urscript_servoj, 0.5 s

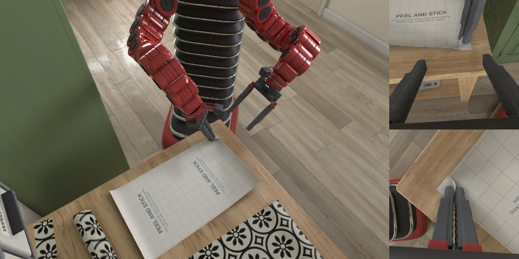R joints -46 10 28 20 72 -33 146, 526 110 816, -4 40 -92, 98 -18 -12, 2. L joints 46 1 17 34 89 -32 140, 477 196 883, 53 -55 -64, -72 -70 0, 80. Torso joints 677. Camera 1039 149 1595, -56 -11 -82, -19 98 0
servoj([-0.8015, 0.1690, 0.4828, 0.3567, 1.2532, -0.5825, 2.5548]) # right
rq_move(248) # right
servoj([0.7958, 0.0192, 0.3048, 0.6013, 1.5540, -0.5575, 2.4381]) # left
rq_move(0) # left
set_torso([0.677])

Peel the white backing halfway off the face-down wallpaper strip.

servoj([-0.8203, 0.1897, 0.4709, 0.3262, 1.2304, -0.6005, 2.5048]) # right
rq_move(255) # right
servoj([0.6494, 0.0221, 0.3100, 0.5772, 1.4894, -0.5347, 2.4227]) # left
